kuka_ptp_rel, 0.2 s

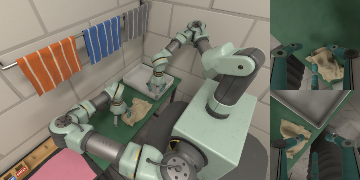R joints 114 48 -118 135 -111 86 52, 357 -211 944, 0 0 -100, -99 -10 0, 64, tips 0 -40 147, 34 20 147, -35 20 146. L joints 93 22 -102 110 -120 95 54, 435 54 892, 0 1 -100, 100 -9 0, 74, tips 0 44 147, 40 -23 147, -40 -23 147. Torso joints 348. Base. Camera 49 362 1625, 45 -53 -72, -78 -62 -3

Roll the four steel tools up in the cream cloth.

R: PTP_REL {A1 0.00, A2 -0.80, A3 -0.30, A4 -0.12, A5 0.15, A6 -0.63, A7 -5.86}
R: GRIP(66.0)
L: PTP_REL {A1 0.56, A2 0.09, A3 -0.84, A4 0.79, A5 0.36, A6 -1.12, A7 -5.85}
L: GRIP(54.3)
L: SET_thumb({thumb_x 0.0, thumb_y -6.3, thumb_z -0.1})
L: SET_index({index_x -5.5, index_y 3.2, index_z 0.0})
L: SET_middle({middle_x 5.4, middle_y 2.7, middle_z 0.0})
